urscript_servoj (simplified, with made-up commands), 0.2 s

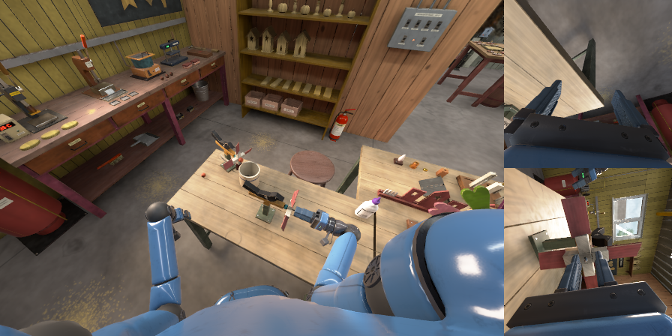R joints 50 -5 87 87 -104 -12, 413 -274 166, 58 81 -2, -3 5 100, 28. L joints 9 0 109 0 -92 3, 491 278 110, 29 4 -96, -20 98 -2, 94. Torso joints 833. Base. Camera 108 -12 877, 64 -11 -76, -17 -99 0
right: servoj([0.8690, -0.0865, 1.5134, 1.5102, -1.8135, -0.2087])
right: rq_move(179)
left: servoj([0.1503, -0.0016, 1.9029, 0.0000, -1.6003, 0.0575])
left: rq_move(0)
set_torso([0.833])
set_base([0.000, 0.000, 0.0000])

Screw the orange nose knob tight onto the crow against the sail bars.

right: servoj([0.8880, -0.0985, 1.5969, 1.4579, -1.8695, -0.2333])
right: rq_move(141)
left: servoj([0.1513, -0.0009, 1.9012, 0.0005, -1.5996, 0.0567])
set_base([0.000, 0.000, 0.0001])
